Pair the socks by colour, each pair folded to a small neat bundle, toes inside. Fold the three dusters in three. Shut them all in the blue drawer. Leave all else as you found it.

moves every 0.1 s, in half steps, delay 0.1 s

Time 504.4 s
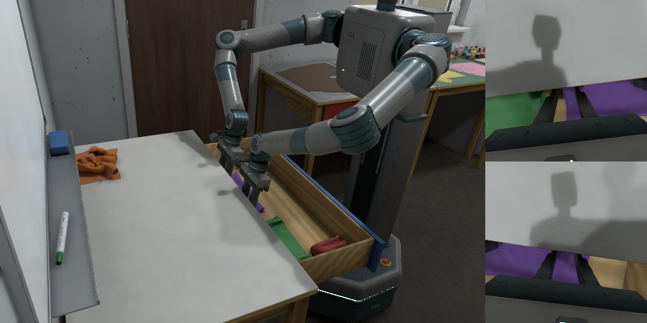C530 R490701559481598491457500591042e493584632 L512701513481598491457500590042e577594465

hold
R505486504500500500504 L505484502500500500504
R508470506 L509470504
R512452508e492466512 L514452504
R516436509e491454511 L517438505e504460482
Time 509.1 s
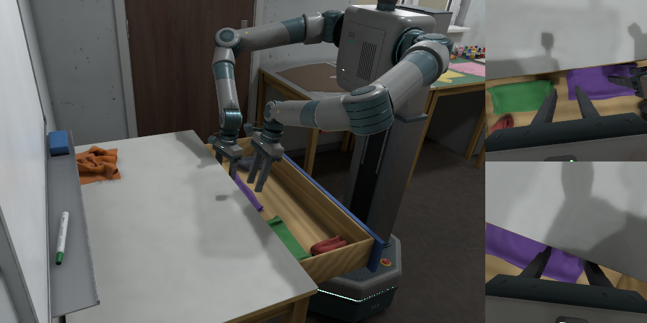C530 R493702560493599493439501579075e492582632 L519674516478597490457500590046e580578458

R510500491
R510500491498500499506e502502486
R510500491
R508500492498500499505
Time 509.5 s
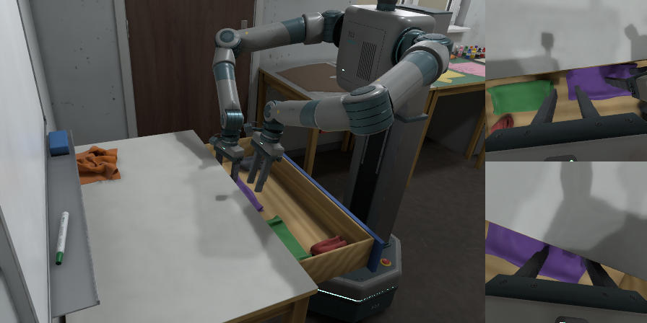C530 R494702559492599493439501579086e493582631 L519674516478597490457500590046e580578458

R508502492
R508502492500500500506
R510502491
R510502491498500499505
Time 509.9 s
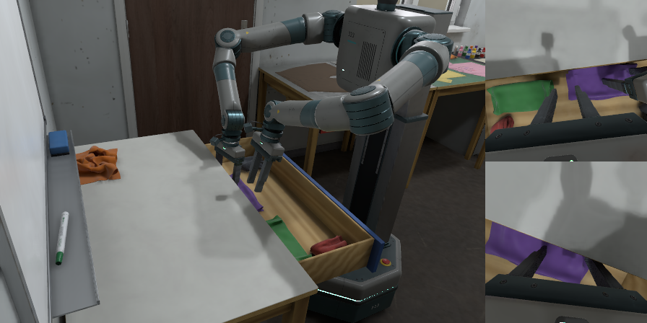C530 R495702558492599493439501579098e493582629 L519674516478597490457500590046e580578458

R510500491498500499500
R510500491498500499506
R510500491
R509500491498500499505
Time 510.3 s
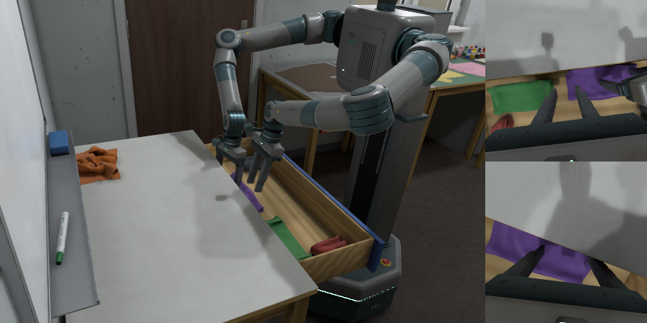C530 R496702557492599493439501579109e493582628 L519674516478597490457500590046e580578458

R509500491
R508500492498500499506
R507500494
R506502496
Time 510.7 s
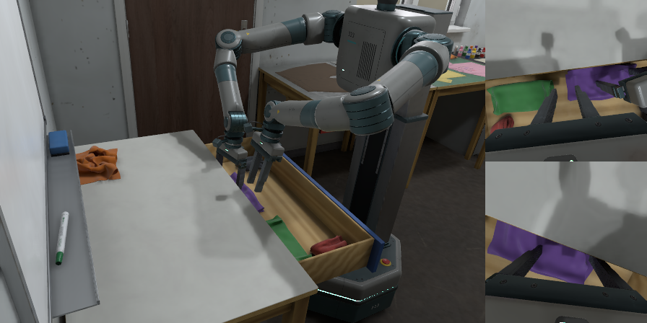C530 R497702555492599493439501579120e493582627 L519674516478597490457500590046e580578458

hold
hold
hold
R501500503499500497490
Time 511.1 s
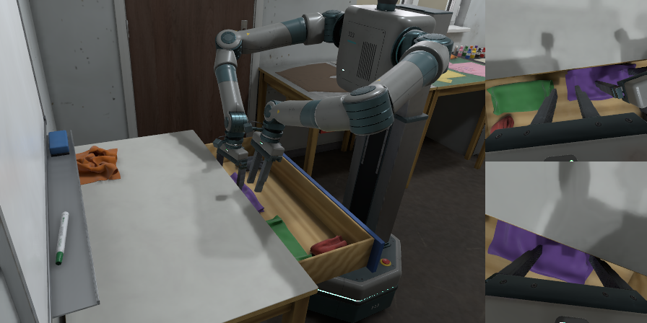C530 R497702555492599493439501579120e493582626 L519674516478597490457500590046e580578458

R499500506499500497490
R495500511497500497490
R494500515
R490500517
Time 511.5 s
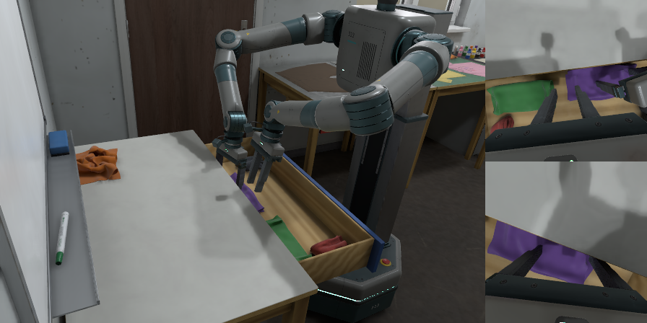C530 R496702556493599493439501579110e493582628 L519674515478597490457500590046e580578458

R489500519496500498490
R489500519496500498490
R489500519496500498464
R489500519
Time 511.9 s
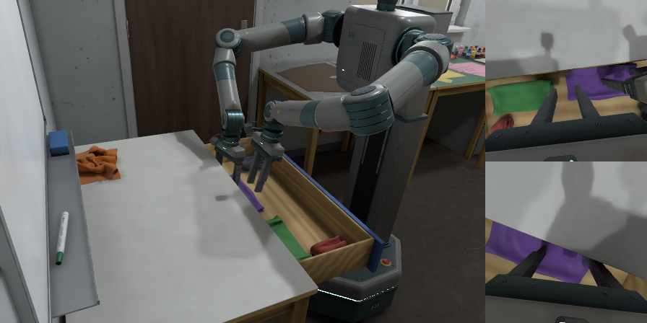C530 R494702559493599492439503579070e493582631 L519674516478597490457500590046e580578458

R490500517496500498482
R491500516
R492500512
R496500509
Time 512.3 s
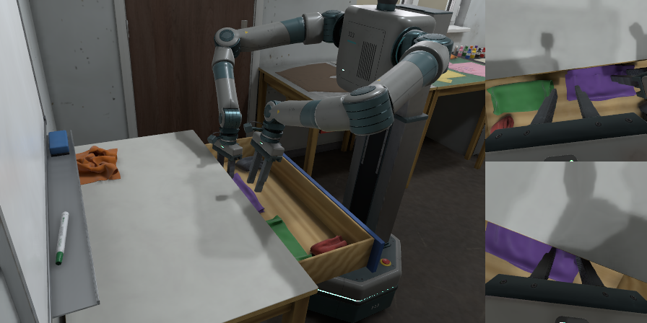C530 R492702561494599490439504579052e492582635 L519674516478597490457500590046e580578458

hold
hold
hold
R501502503502500501500
R501502503504500502500
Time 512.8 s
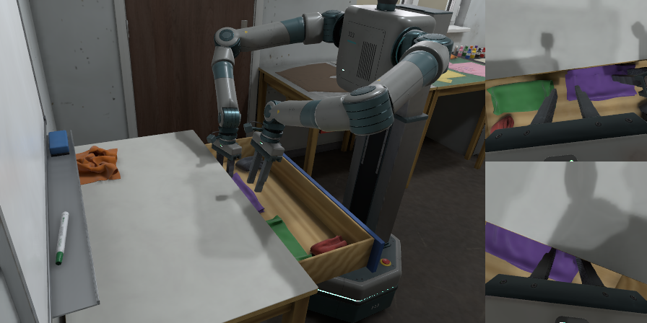C530 R492702561494599490439504579052e492582635 L519674516478597490457500590046e580578458

R501504503505502502500
R501504503505502504500
hold
hold
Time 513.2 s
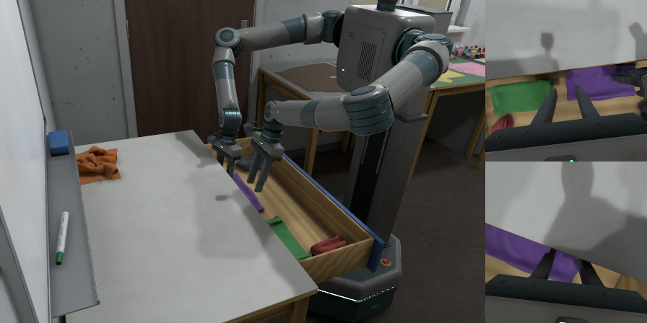C530 R492702561492599493439501580052e492582633 L519674516478597490457500590046e580578458

hold
hold
R502502501500500500506
R504502500500500500512
R505502498
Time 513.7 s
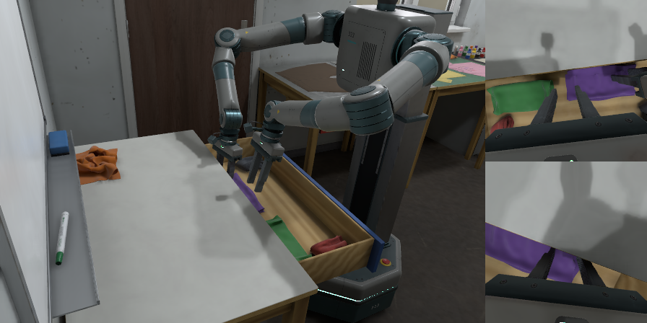C530 R492702561492599493439501580063e492582633 L519674516478597490457500590046e580578458

R505502498500500500506
R507502494
R507502494500500500506
R510502493e502500486
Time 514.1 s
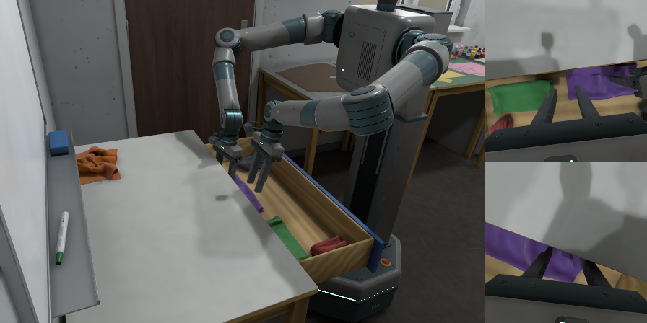C530 R493702561492599493439500579075e493582632 L519674516478597490457500590046e580578458

R510502493500500500505
R510502491
R510502491500500500506
R510502491
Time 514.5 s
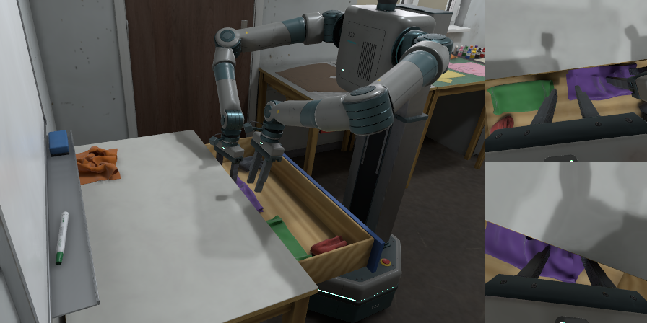C530 R494702559492599493439500579086e493581630 L519674516478597490457500590046e580578458

R508502492500500500505
R508502492
R508502492500500500506
R510502493
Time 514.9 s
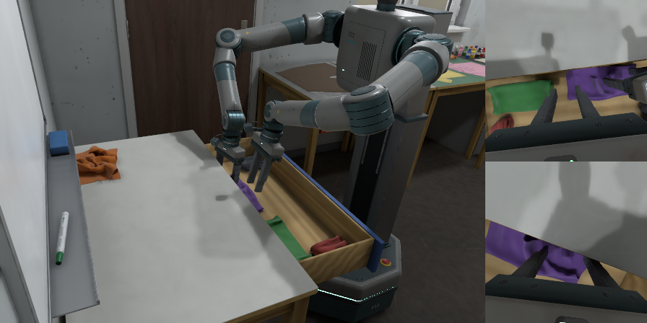C530 R495702558492599493439500579096e493582629 L519674516478597490457500590046e580578458

R510502493500500500505
R510502493
R508502492500500500505
R508502492
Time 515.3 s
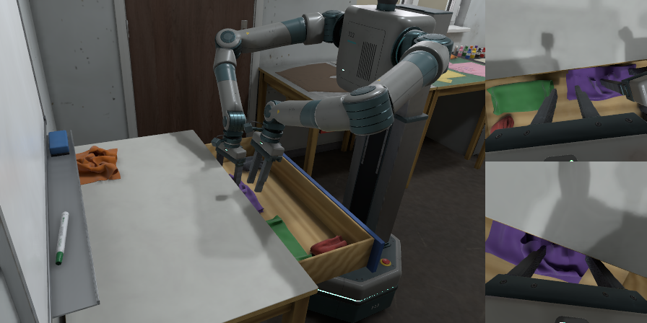C530 R496702557492599494439500579105e493582628 L519674516478597490457500590046e580578458

R508502492500500500506
R508502492
R507502494500500500505
hold
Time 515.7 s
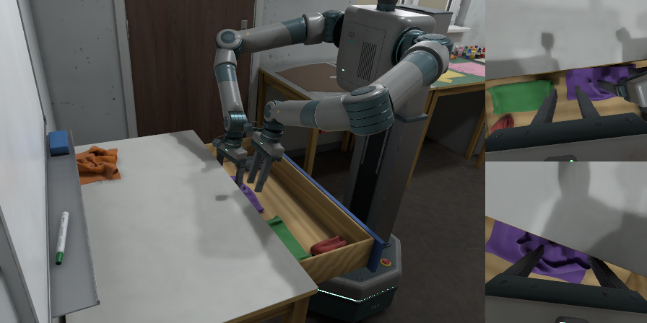C530 R496702556492599494439500579116e493582627 L519674516478597490457500590046e580578458

R505502498
R505502498
hold
hold
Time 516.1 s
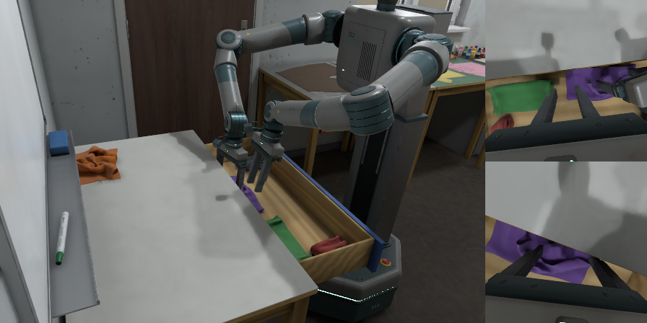C530 R497702555492599494439500579116e493582626 L519674516478597490457500590046e580578458

hold
hold
R503482503500500500490 L501500503
R502464510500500500490 L500502504
R502444516500500500492 L499504508
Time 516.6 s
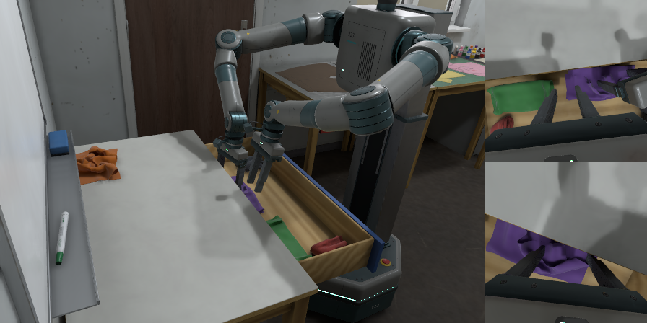C530 R497700556492599494439500579106e493581627 L519674516478597490457500590046e579578458

R502434525500502500479 L498506510500500500504
R506440536500504500500e489456535 L495508517502504496500
R508448545499508502486e489458543 L490512526502506495500
R513460560499512502500 L483514538504512491500
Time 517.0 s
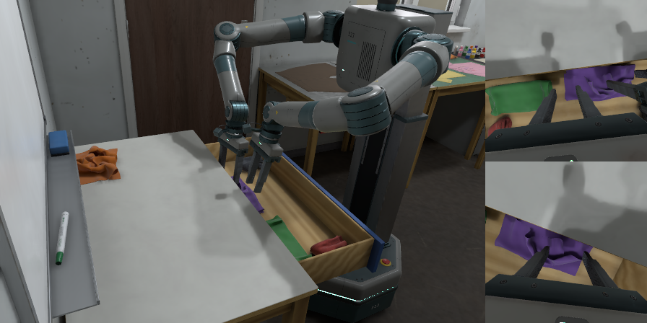C530 R497691560491599494440500580071e491574633 L518676518479597491458500591050e578579460

R515466570498516504485 L479518548506516487500
R517474575498518504500 L476520555504518486500
R518480574497518503493 L477524557503520488500
R516488566496518505500 L477534557503522493500
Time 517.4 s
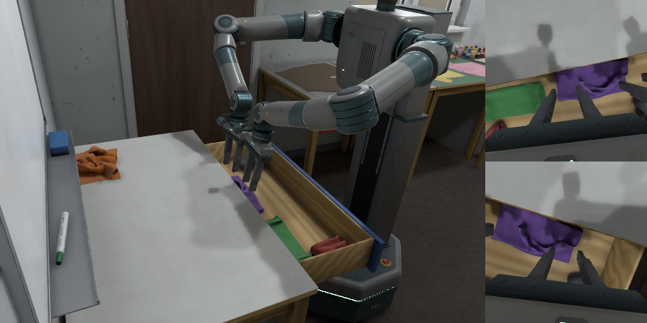C530 R499686571489599493448500585049e490571644 L514679526485599495467500594050e572581466

R514496561498518505493e500500555 L478542554502524496500
R513500550498514505500 L479546548500522500500
R511502540498512505500 L483544538500520500500
R508502526 L490532526500514500500
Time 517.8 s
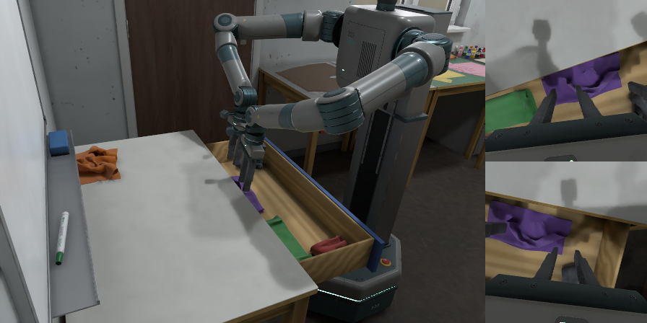C530 R501686580485599492455501590042e490571652 L511686534487599497478500598050e567586473

hold
hold
hold
hold
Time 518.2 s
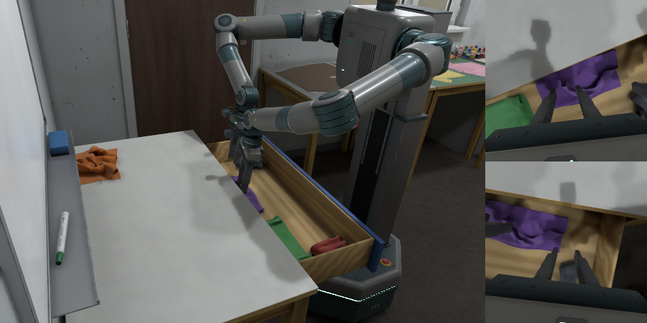C530 R502686582484598492457500590042e490572654 L510689535487599497482500598050e566588475

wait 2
L502510501e498504504
L502522501e499512506
L501536503e496520514
L499544502
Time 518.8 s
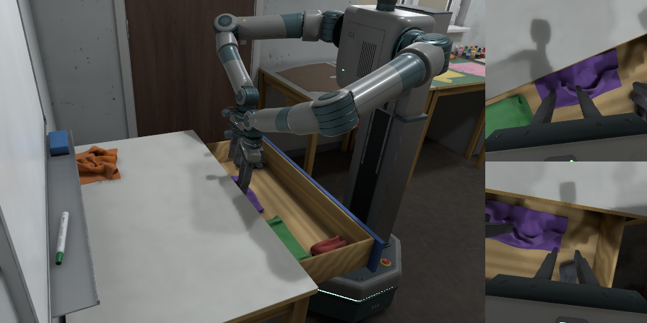C530 R502686582484598492457500590042e490572654 L510691535487599497482500598050e566589476

L499542502
L502536501
L502524501
hold
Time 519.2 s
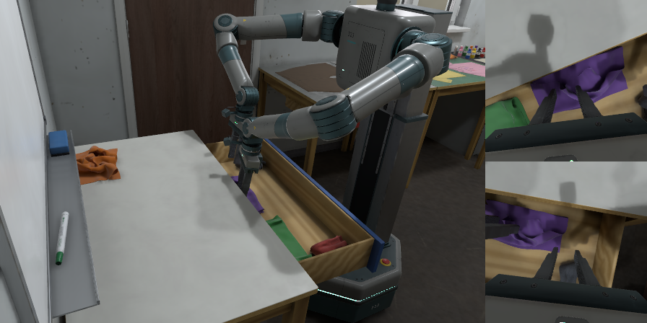C530 R502686582484598492457500590042e490572654 L510697536487599497482500598050e566593478

hold
hold
hold
L502498501501500503488
hold
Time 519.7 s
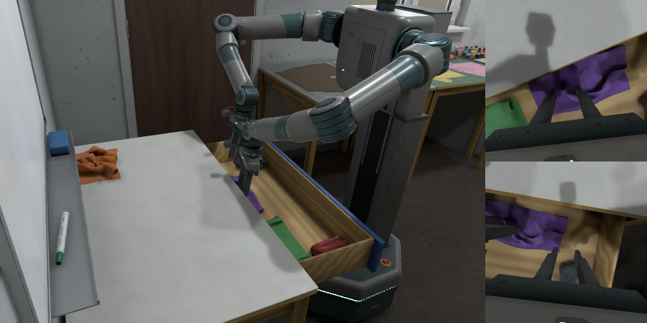C530 R502686582484598492457500590042e490572654 L510698536487599497482500598050e566593478

hold
L503498499500500500500
hold
L503498499500500500490
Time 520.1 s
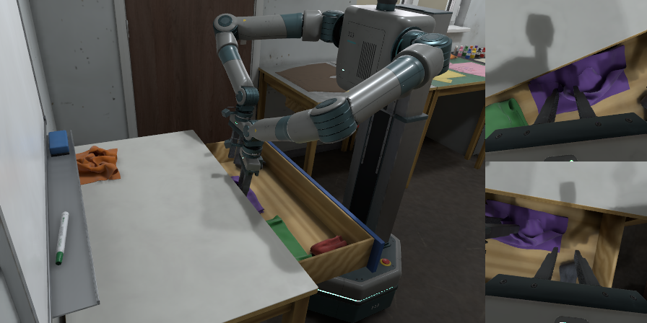C530 R502686582484598492457500590042e490572654 L510699536486599498482500598038e566594477

L500498500500500500490
L500498500500500500497
hold
hold
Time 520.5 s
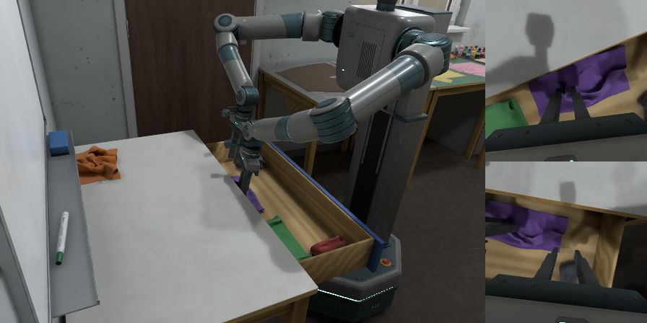C530 R502686582484598492457500590042e490572654 L509698536486599498482500598025e566594478

hold
L503498499500500500490
L503498499500500500490
L503498499500500500497
hold
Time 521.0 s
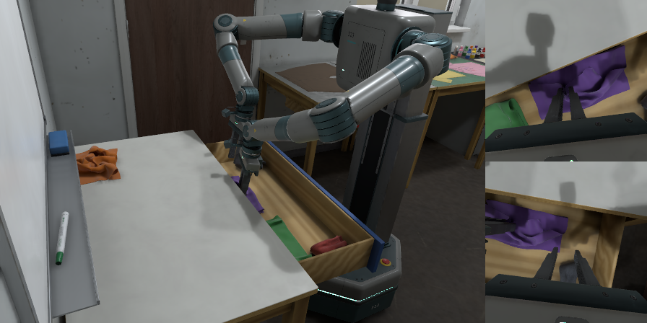C530 R502686582484598492457500590042e490572654 L510699536487599498482500598015e566594478

hold
L502498501
L502498501500500500494
L502498501500500500494
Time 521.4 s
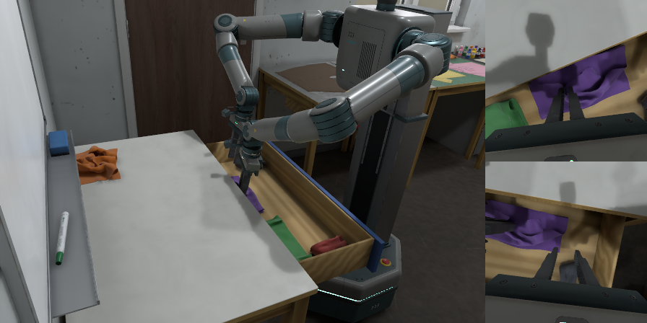C530 R502686582484598492457500590042e490572654 L510698536487599498482500598003e566594478

hold
hold
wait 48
L501484498500498500500
L502468496500496500500
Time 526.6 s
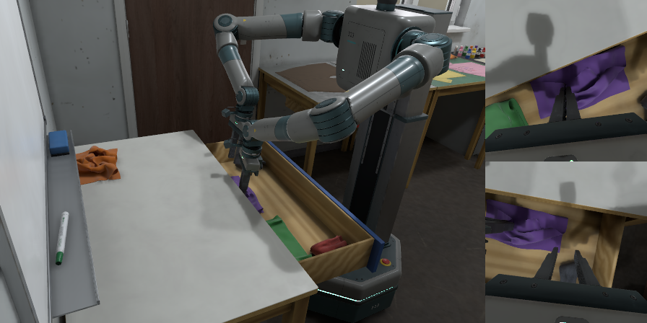C530 R502686582484598492457500590042e490572654 L510698536487599498482500598003e566593478

L501450494499494502500
L500438491500492500500
L500428489500490500500e498456484
L499422487500488500500e499450482
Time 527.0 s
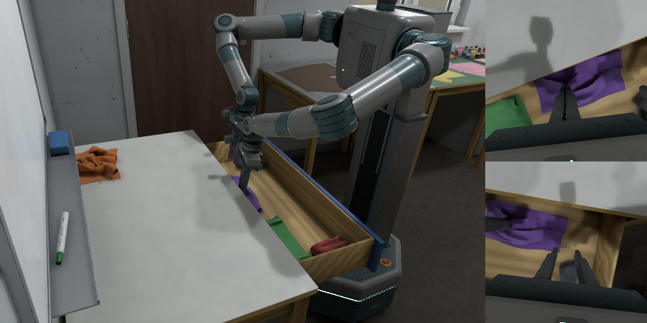C530 R502686582484598492457500590042e490572654 L509691535486599497478500598003e566588475

L498420486500486500500e498448484
L498422486500486500500
L494424484500484500500
L494424480500484500500
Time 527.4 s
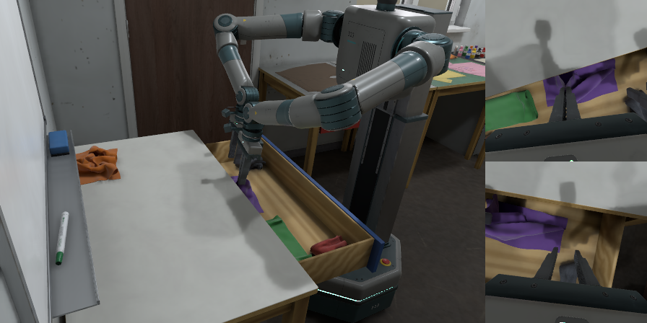C530 R502686582484598492457500590042e490572654 L509679533486599496471500596003e566580472

L491426476500482500500
L488428473500480500500
L483438475500482500500
L475448472500486500500
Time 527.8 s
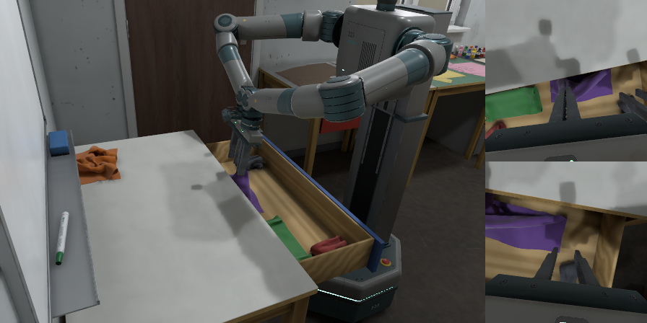C530 R502686582484598492457500590042e490572654 L507667529487599495462500592003e567574470

L462462468e494478504
L449472462e493480506
L443480461500498500500
R502498501 L446486465
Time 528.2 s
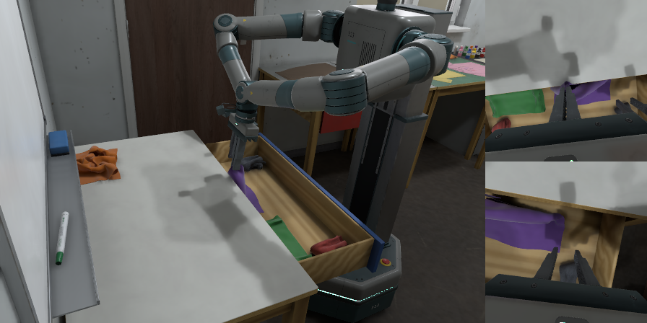C530 R502686582484598492457500590042e490572654 L500662524487599494458500591003e567571470

L460492476
hold
hold
hold
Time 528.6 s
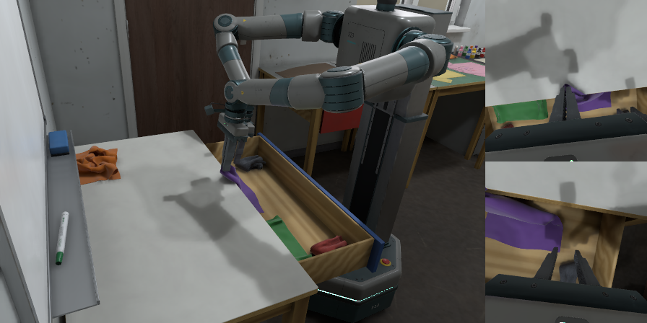C530 R502686582484598492457500590042e490572654 L494661520488599494457500590003e566570471

hold
hold
hold
hold
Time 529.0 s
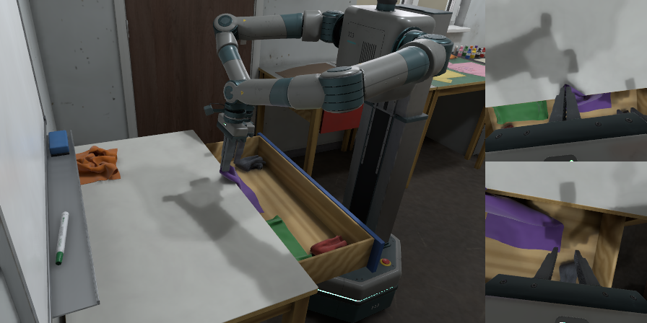C530 R502686582484598492457500590042e490572654 L494661520487599494457500590003e566571471

hold
hold
hold
L503498499500500500511
hold
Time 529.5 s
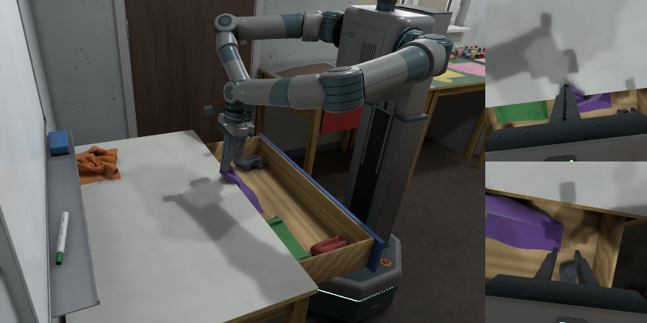C530 R502686582484598492457500590042e490572654 L494661520487599494457500590014e566571471

hold
hold
L502498501500500500514
hold
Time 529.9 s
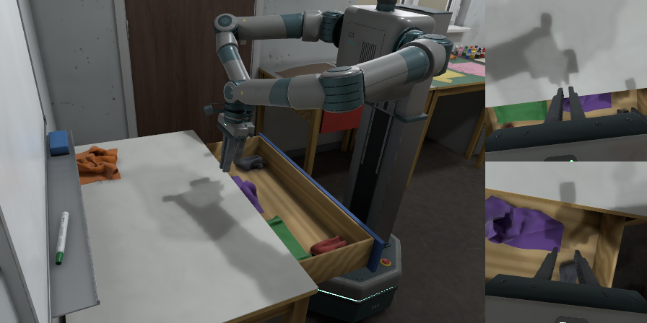C530 R502686582484598492457500590042e490572654 L494661520487599494457500590028e566571471

L502498501500500500514
hold
hold
hold
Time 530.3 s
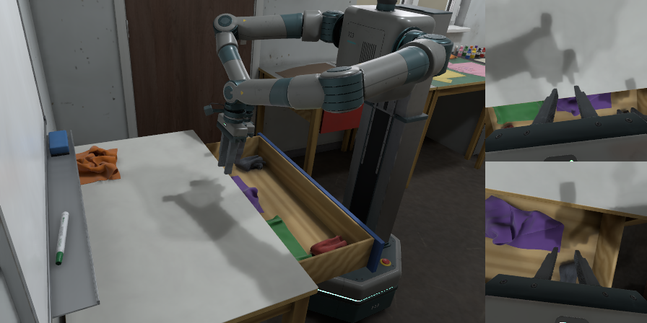C530 R502686582484598492457500590042e490572654 L494661520488599494457500590042e565571471

L504496500
R503498497501500498500 L520494500
R504500495502500496500 L538492497501502498500
R506500492504500495500 L558488497
R509502489505500494500 L574486496502504496500
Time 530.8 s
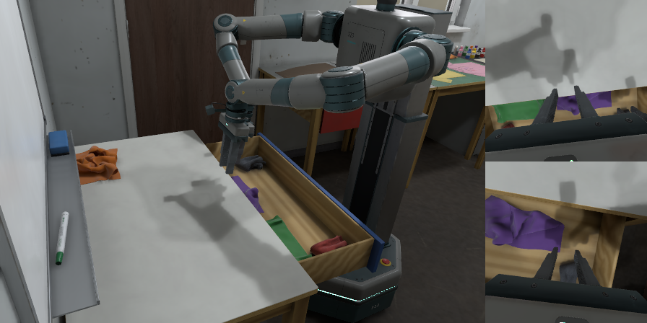C530 R502687582486599493457500590042e490572653 L497660520488599494458500591042e568570468

R510502487503500493500 L580486498502504496500
R511504485504500491500 L579490500502506495500e530488467
R511506485504500491500 L572502506503506493500e524498476
R510508483504500491500 L566516510504506491500e519508482
